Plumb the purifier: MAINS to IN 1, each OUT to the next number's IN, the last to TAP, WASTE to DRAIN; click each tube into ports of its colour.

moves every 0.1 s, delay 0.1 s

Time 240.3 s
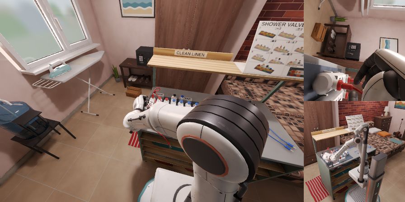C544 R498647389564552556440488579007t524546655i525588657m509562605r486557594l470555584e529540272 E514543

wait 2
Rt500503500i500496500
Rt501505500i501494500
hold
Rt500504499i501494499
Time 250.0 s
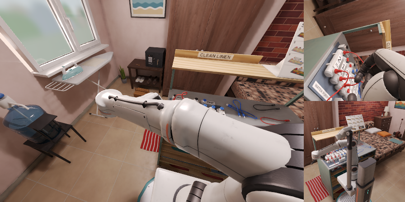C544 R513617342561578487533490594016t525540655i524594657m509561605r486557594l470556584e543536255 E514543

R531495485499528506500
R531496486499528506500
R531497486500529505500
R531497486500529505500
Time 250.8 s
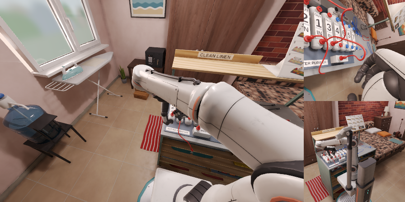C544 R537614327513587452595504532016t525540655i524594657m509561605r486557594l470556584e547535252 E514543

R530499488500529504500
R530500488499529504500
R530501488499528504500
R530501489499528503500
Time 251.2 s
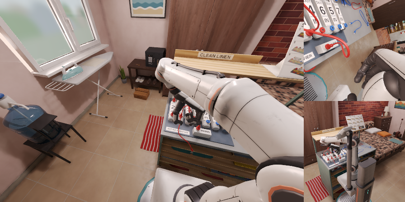C544 R548614322485587453599512489016t525540655i524594657m509561605r486557594l470556584e548535251 E514543

R530502489499528503500
R531503489499529503500
R531504489499529504500
R531505489499528504500
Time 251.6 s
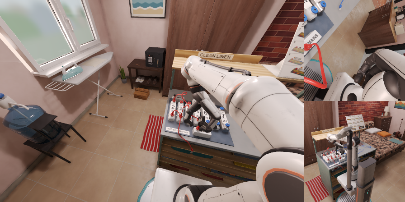C544 R559615318461585465584518449016t525540655i524594657m509561605r486557594l470556584e548535252 E514543

R530507489499528503500
R530508490499528503500
R530509491498528504500
R529510492498527504500
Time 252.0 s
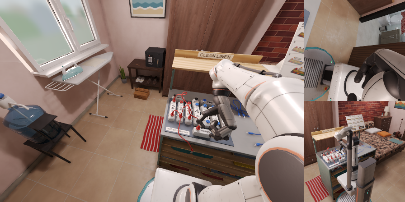C544 R569618315446582482558522422016t525540655i524594657m509561605r486557594l470556584e548536254 E514543

R529513492498527504500
R529515492499527505500
R529517494499527505500
R527519495499526505500
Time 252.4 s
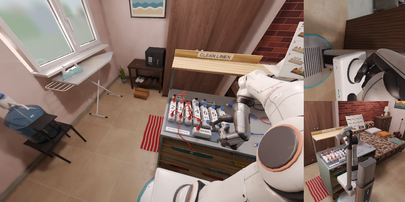C544 R583624313436576509514523404016t525540655i524594657m509561605r486557594l470556584e555536260 E514543

R526522496499526505500
R525524497499527506500
R524528500499527506500
R523531501499527506500
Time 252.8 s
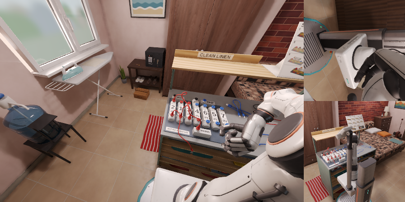C544 R593633313437571530478521405016t525540655i524594657m509561605r486557594l470556584e563538264 E514543

R522533502499526506500
R522534503500525506500
R523536504501525506500
R523538505501524507500
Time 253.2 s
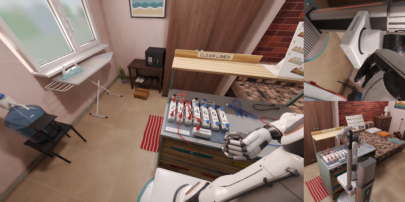C544 R604649316447565555437514423016t525540655i524594657m509561605r486557594l470556584e581544268 E514543

R519536506501521506500
R514532509501517504500
R504524512500512502500
R496516513500506500500
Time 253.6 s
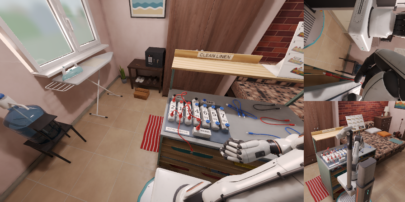C544 R612662319458560568418508443016t525540655i524594657m509561605r486557594l470556584e591549269 E514543

R494508509
hold
R499499500500500499500
hold
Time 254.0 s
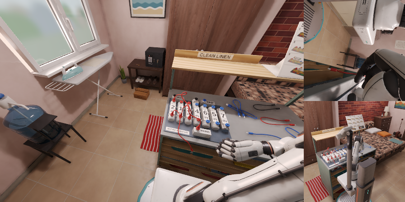C544 R611667323461560570415507447016t525540655i524594657m509561605r486557594l470556584e593551270 E514543

R499499500
hold
R498499501
hold
hold
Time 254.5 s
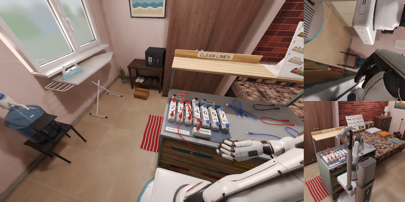C544 R611667324462560570415507448016t525540655i524594657m509561605r486557594l470556584e593550270 E514543

hold
R496494495
R493491488t500502499i501497499m500501499r500500499l500500499
R487497476t500501500i500497500m500501500r499500500l500499500
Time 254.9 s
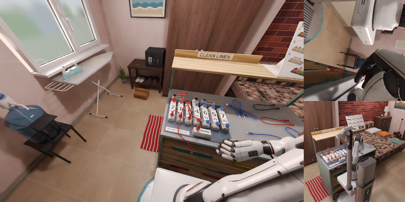C544 R609665321462560570415508448015t525540654i524593657m509561605r486557594l470556584e590549268 E514543

R481508466t500501500i500498499
R473520463t500505499i500495498m500500498r500501498l500500498
R469528468501500500500t500499500i500499500m500500501r500501500l501500500
R465535478503498499500t500502499i501496499m500500499r500501499l501500499
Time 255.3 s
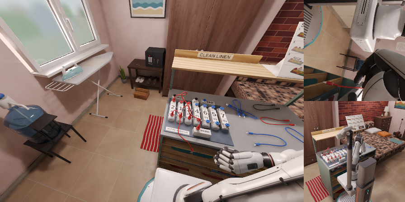C544 R601671309462559571415508448011t525544654i525589655m509562604r486557592l470556583e588547264 E514543

R464539489505496498500t500500501i500501501m500500502r500500502l500500502
R469539508505495497500t500503499i500498499m499500500r500499500l500500501
R475535523505495496500t500500501i500501501m500500501r500500501
R484526533504497496500i500501501m500500501
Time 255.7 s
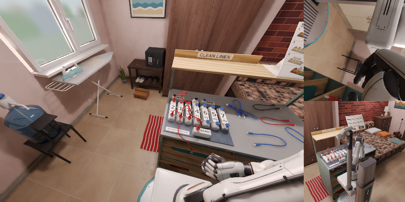C544 R586687308460553574418515445009t525544654i525589656m509562605r486557593l470555584e593550265 E514543

R491517534502498496500
R494513529
R494511522500500498500
R494509516
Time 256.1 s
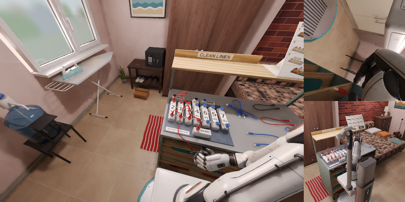C544 R582696322460553575421521443011t525544655i525590657m509562606r486557594l470555585e597555277 E514543

R495506511
R497503506
hold
hold
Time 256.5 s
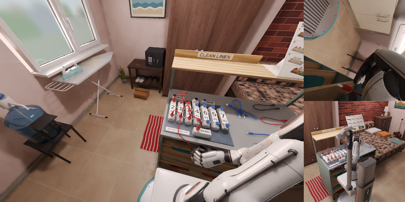C544 R580698325460553575421521443011t525544655i525590657m509562606r486557594l470555585e597556279 E514543

hold
hold
hold
R501499500
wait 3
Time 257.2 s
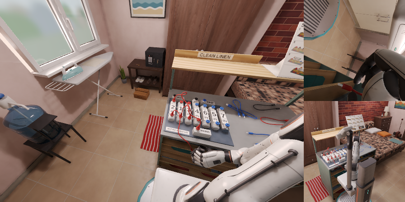C544 R581698325460553575421521443011t525544655i525590657m509562606r486557594l470555585e597556279 E514543

R498503499500498499500
R496506500500496498500
R495507503
R494507506
R494507507
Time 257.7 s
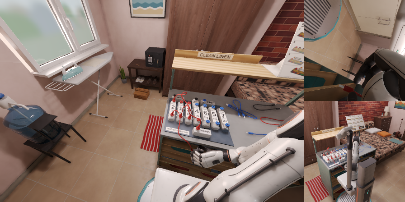C544 R579700326459554574423522440011t525544655i525590657m509562606r486557594l470555585e597558282 E514543

R495506507
R496504506
R497503504
R499501502
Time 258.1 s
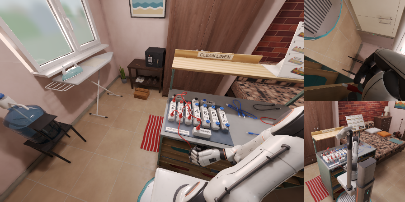C544 R577703329459554573423522440011t525544655i525590657m509562606r486557594l470555585e598559284 E514543

hold
R500499500
hold
Rt500503500i500497500
Rt500505500i500495500
Ri500495500
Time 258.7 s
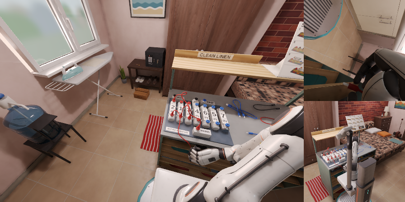C544 R577703329459554574423522440007t525546655i525588657m509562605r486557594l470555585e598559285 E514543

Rt500503500i501494500
Rt500502500i501494500
Rt500502500i501494500
Rt500503500i500494500
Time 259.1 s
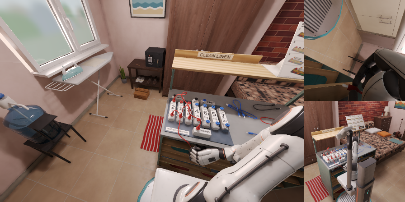C544 R577703329459554574423522440001t525549655i526582657m509562605r486557594l470555585e598559285 E514543

Rt500504500i500494500
Rt500501499i500497498
Rt500505497i501494496m500500497r500500497l500500497
Rt501509495i502491494m500499495r500500496l501500496
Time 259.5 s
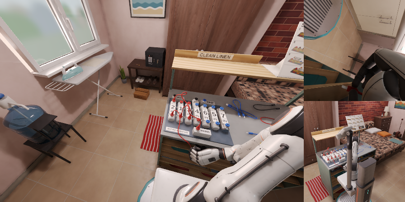C544 R577703329459554574423522440000t524550655i526579658m509561605r486557594l470555584e598559285 E514543

Rt501511495i502490494r500500496l501501496
Rt501512495i502489494m500500495r500500496l501501496
Rm500500495r500500496l501501496
Rr500501496
